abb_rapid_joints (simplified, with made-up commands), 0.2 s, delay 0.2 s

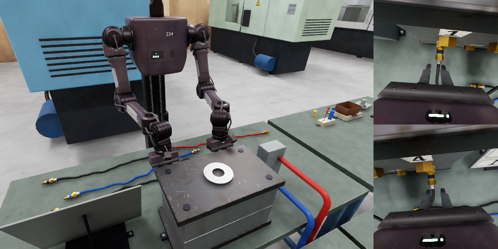R joints 17 0 -10 79 -7 -85 17, 574 -151 965, 19 0 -98, 0 -100 0, 24. L joints 21 0 -14 76 -25 -85 39, 573 108 964, 18 0 -98, 0 -100 0, 24. Torso joints 934. Base. Camera 1178 -333 1586, -79 35 -51, 40 92 1
T_ROB_R: MoveAbsJ [17.1,-0.2,-10.0,79.4,-7.0,-85.3,17.0], v10, fine, tool0;
T_ROB_R: g_MoveTo 24.4;
T_ROB_L: MoveAbsJ [20.5,0.1,-14.1,75.7,-25.1,-84.5,39.0], v10, fine, tool0;
T_ROB_L: g_MoveTo 24.4;
Set_torso [934.1];
Set_base [0.0,0.0,0.0];

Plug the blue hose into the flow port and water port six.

T_ROB_R: MoveAbsJ [8.7,2.0,-3.8,95.3,-5.1,-92.8,18.7], v400, fine, tool0;
T_ROB_L: MoveAbsJ [11.6,-0.1,-13.8,92.5,-21.6,-94.7,46.6], v400, fine, tool0;
Set_base [-0.3,0.0,0.0];
